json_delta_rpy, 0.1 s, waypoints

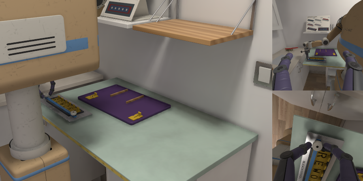R 475 -278 38, -1 -1 -100, 22 -98 1, 30, tips 0 -23 146, 0 23 146. L 249 233 444, 12 -99 -7, -99 -12 2, 126, tips 0 75 146, 0 -74 147. Base. Camera -879 311 614, 70 -61 -37, -66 -75 -1

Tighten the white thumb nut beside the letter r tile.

{"right": {"position": {"x": -0.6, "y": -0.5, "z": 0.6}, "rotation": {"roll": 0.9, "pitch": 0.0, "yaw": 55.2}, "thumb": {"thumb_x": 0.0, "thumb_y": -0.1, "thumb_z": 0.0}, "index": {"index_x": 0.0, "index_y": -0.7, "index_z": -0.1}}, "left": {"position": {"x": 0.4, "y": 0.4, "z": -0.2}, "rotation": {"roll": 0.1, "pitch": -0.1, "yaw": 0.0}}, "base": {"forward": 0.3, "left": 0.0, "turn_left": 0.0}}
